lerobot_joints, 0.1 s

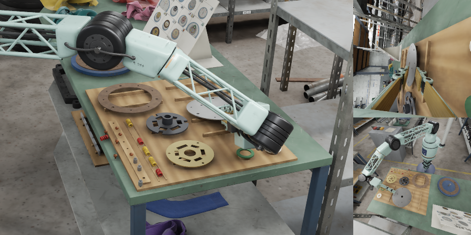R joints -7 82 38 57 99 -38, 936 388 56, -49 78 -38, 21 -32 -92, 25. Torso joints 164. Base. Camera 1235 -1117 919, -26 83 -50, 95 32 4
{"j1.pos": -6.6, "j2.pos": 81.7, "j3.pos": 38.2, "j4.pos": 57.4, "j5.pos": 98.8, "j6.pos": -37.9, "grip.pos": 14, "t1.pos": 164.1, "forward.pos": 0.0, "left.pos": 0.0, "turn_left.pos": 0.0}

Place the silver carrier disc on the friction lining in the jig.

{"j1.pos": -7.2, "j2.pos": 81.2, "j3.pos": 39.3, "j4.pos": 57.4, "j5.pos": 98.2, "j6.pos": -38.2, "grip.pos": 14, "t1.pos": 164.1, "forward.pos": 0.0, "left.pos": 0.0, "turn_left.pos": 0.0}
